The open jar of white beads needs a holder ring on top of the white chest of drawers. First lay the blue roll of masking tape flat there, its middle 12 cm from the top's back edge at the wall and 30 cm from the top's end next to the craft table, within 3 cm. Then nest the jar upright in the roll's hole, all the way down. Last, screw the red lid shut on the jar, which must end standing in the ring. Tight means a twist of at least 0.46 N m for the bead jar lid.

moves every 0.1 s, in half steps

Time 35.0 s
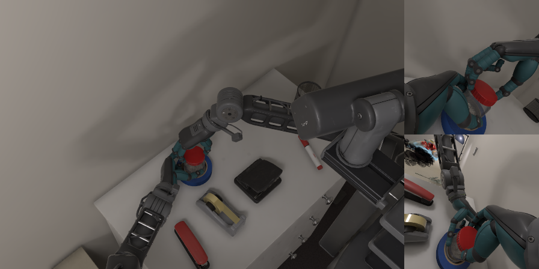C560 R496787404500600499402500483053t515511624i523579625m507580625r490544556e606749401 L496798405577542548554499416057t515491624i524419625m507418625r490457556e462729289

R503504501500614500500
R500504500500616500500e493548448
R502504499500618500500
R502504499502618499500
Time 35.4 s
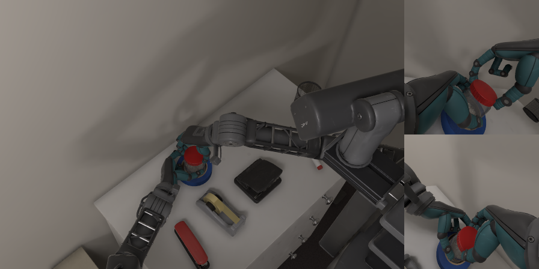C560 R496787405499600499418500558053t514511624i523579625m507580625r490544556e607758391 L496799405577541548554499416057t515491624i524419625m507418625r490457556e462729289

R502504499501618497500e432520442
R502504499501618497500
R502504499499618498500e408496444
R501506497499616498500
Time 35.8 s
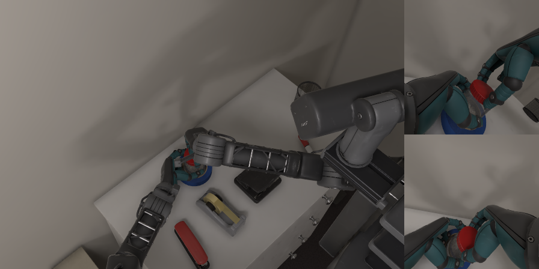C560 R496787405499600499485501599053t514511624i523579625m507580625r490544556e592761379 L496799405577541548554499416057t515491624i524419625m507419625r490457556e462729289

R501504497501600497500e414474462
R501504495501578497500e433468488
R502504496499546498500
R501504497499520498500t507545486
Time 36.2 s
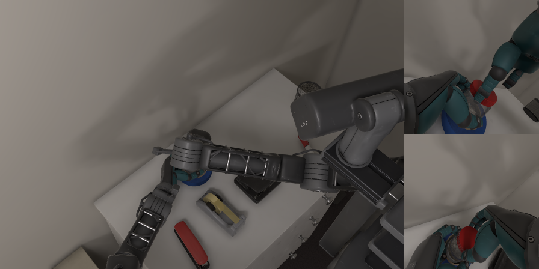C560 R496787405499600500531500595053t514511624i523580625m507580625r490544556e579756375 L496799405577542548554499416057t515491624i524419625m507419625r490457556e462729289

hold
hold
R501504497497500499500t505539490i498479496m499480495
Rt502517498i499491499m500492498
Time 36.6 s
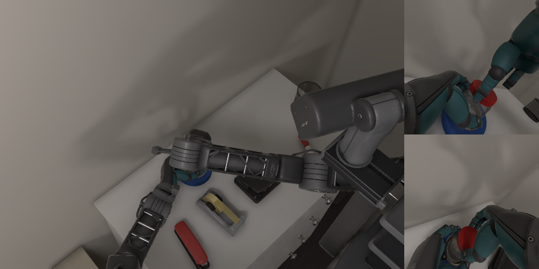C560 R496787405500600501531500595054t515511624i523580625m506580625r490544556e578756375 L496799405577542548554499416057t515491624i524419625m507419625r490457556e462729289

Rt499499500i500501500m500501500
Rt499497500i500502500m501503500
Rt500495500i500504500m501504500
Rt500487499i500513500m501513500r500498504
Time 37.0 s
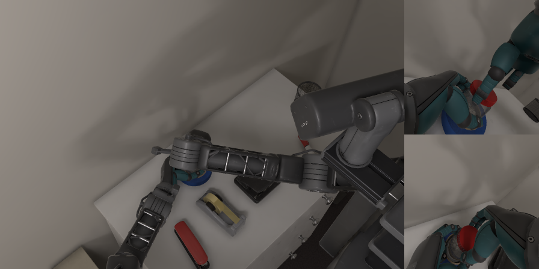C560 R496788404500600500531500595062t515507624i523584625m507585625r490543556e578756375 L496799405577542549554499416057t516491624i524419625m507419625r490457556e462729289

Rt500491500i500515500m500514500r500497506
Rt500496500i500508500m499507500r500497507
Ri500498500m499499500r500499505
R500500500500482500500t501502500r500500504
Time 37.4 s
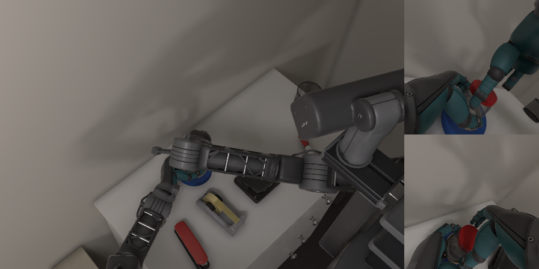C560 R496788404500600500531500595078t514500624i523593626m506594626r490540564e578756375 L496799405577542549554499416057t516491624i524419625m507419625r490457556e462729289

R501500502500458500500e538508526
R503500501500426500500
R501500502500402500500
R502502499500388500500e597506564
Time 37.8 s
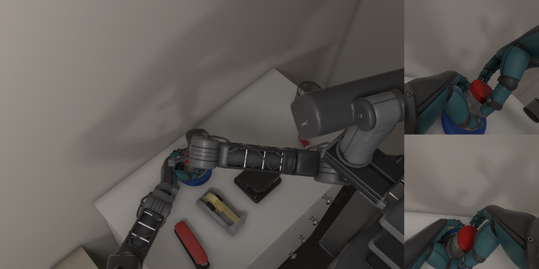C560 R496788405500600500477500597076t515501624i523592626m506593626r490540566e589758382 L496799405577542549554499416057t516491624i524419625m507419625r490457556e462729289

R502500499500382500500
R501498502500382500500
R500498500498382501500
R500498500498384501500
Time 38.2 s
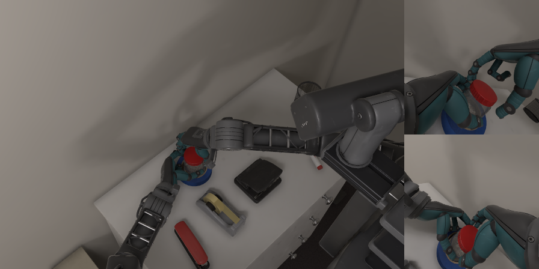C560 R496788404501600500413501550076t515501624i523592626m506592626r490540566e606755394 L496799405577542549554499416057t516491624i524419625m507419625r490457556e462729288

R500498500498388501500
R498500501498392501500
R499498503497394502500
R499496503497404502500e475454533
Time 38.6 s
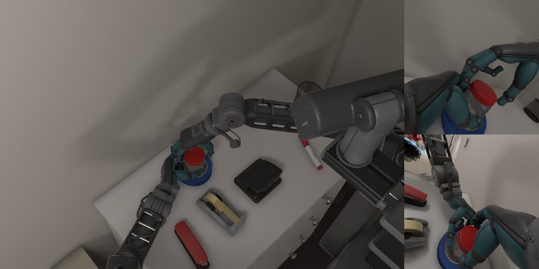C560 R496788404501600501401501487076t515501624i523592626m506592626r490540566e609746403 L496799405577542549554499416057t516491624i524419625m507419625r490457556e462729288

R498498501497420502500
R498498501498444501500
R499500498498472501500 Lt503454487i498523496
hold
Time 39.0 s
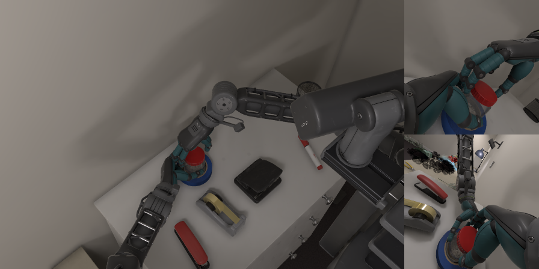C560 R496788404500600500415500448076t515501624i523592626m506592626r490540566e603742406 L496799405577542549554499416057t516491624i524419625m507419625r490457556e462729289

hold
R500500500500500500500
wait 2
Rt500505500i501496500m500496500
Rt500506500m500495500
Rt500506500i500496500m500495500
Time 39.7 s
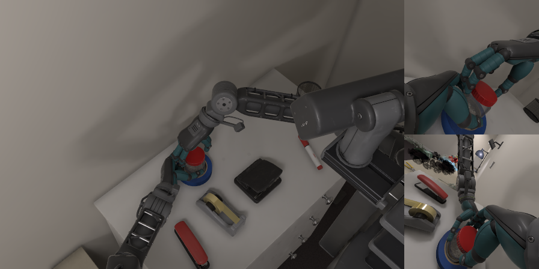C560 R496788405500600500415499448069t515505624i524589626m506589626r490540566e603742406 L496799405577542549554499416057t516491624i524419625m507419625r490457556e462729289

Rt500505500i500496500m500495500
Rt500505500i500496500m500495500
Rt500505500i500495500m500495500
Rt499500500i500495500m500495500
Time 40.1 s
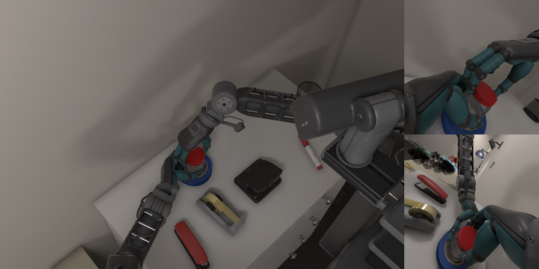C560 R496788405500600500415500448059t515509624i524584626m506583626r490540566e603742406 L496799405577542549554499416057t516491624i524419625m507419625r490457556e462729289

Rt500499500i500495500m500495500
Ri500495500m500499500
Rt500506500i500498500m500497499
Rt501525497i499491499m500490497r500500498
Rt503540491i498483497m500482495r500500497
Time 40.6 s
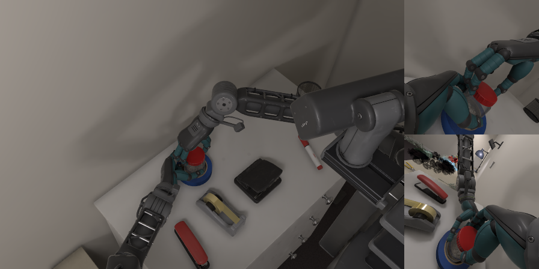C560 R496788404500600500415500448055t515510624i524580626m506580625r490541565e603742406 L496799405577542549554499416057t516491624i524419625m507419625r490457556e462729289

R500500500500502500500t503545487i498478495m500478493
R500500500500520500500t503545487i498476495m500476493r500500497
R500500500500546500500r500500497
R502502499500572500500t504545486m499476493e535530485
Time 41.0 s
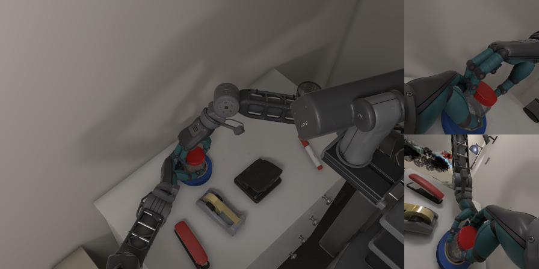C560 R496788405500600500408500460053t514512624i525579625m507580625r490541561e606743406 L496799405577541549554499416057t516491624i524418625m507419625r490457556e462729289

R502502499500590500500t505545486r500501497
R502502499500602500500e517544465
R500502500500608500500
R500502500500610500500t506545486r500501498
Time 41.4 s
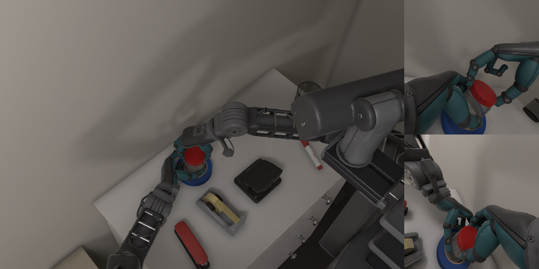C560 R496788404500600500403500525053t514512624i525579625m506580625r490542558e610751400 L496799405577541548554499416057t515491624i524419625m507418625r490457556e462729289

R500502500500612500500
R500502500500614500500
R499502498499614498500e423520447
R499502498501602497500r500501499
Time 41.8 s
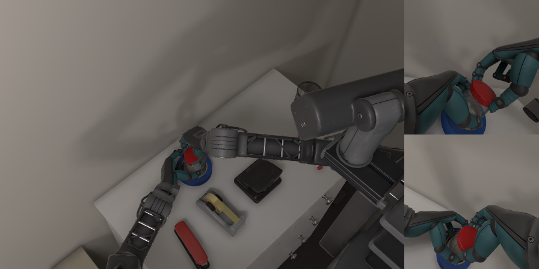C560 R496788405499600499440500580053t515512624i525579625m506580625r490542557e599758389 L496799405577541548554499416057t515491624i524419625m507418625r490457556e462729289

R499502498501582497500e431498464
R502502499501564497500
R503500501501550497500t513545486
R503502498499542498500
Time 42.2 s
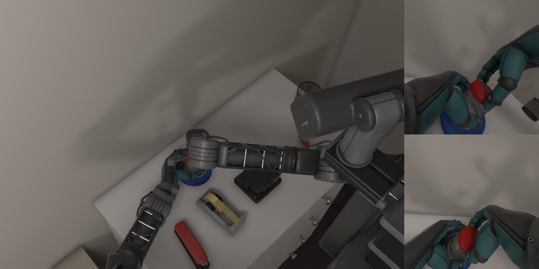C560 R496788405500600500493500600052t506513624i526578625m508581626r490543556e588757382 L496798405578541547553498415057t514490624i525418626m507418626r490457556e462728289

R502502499499536498500t518545486m498474492
R502502499499528498500
Rt520545486i495478495
hold
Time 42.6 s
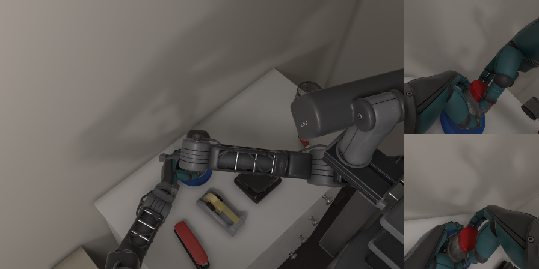C560 R496788405500600501509499600052t506513624i526578625m509582625r490543556e584757379 L497798405578541547552498415057t513490624i525418626m507417626r490457556e462727290

Rt522545485 L496504500500494500500
hold
Rt516533493i496484497m497481495 Lt504468494i498517498m498517496
R501500497498500501500t503510499i499495499m499494499 Lt501490500i499505500m499505500
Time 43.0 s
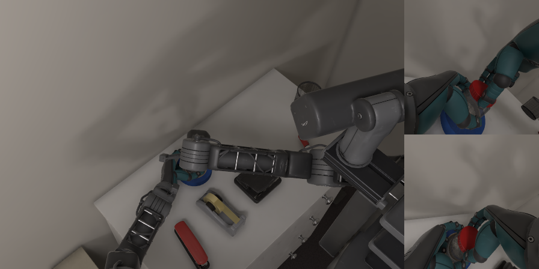C560 R496788405500600501509499600053t510512624i526578625m508581625r490543556e584757380 L496798405578541546552497415057t513490624i525418626m507417626r490457556e462727290

R501500497498494501500t498499500i500501500m500501500 Lt500501500i500499500m500499500
R502502499498490501500t498497500i500503500m501503500 L498504501t500503500i500497500m500497500
R499502498497488499500t499495499i500505500m501505500 Lt500505500i500494500m500495500
R500500500499490498500t503484499i499517500m500518500r500498504 Lt500516499i499482499m500483499r500502505
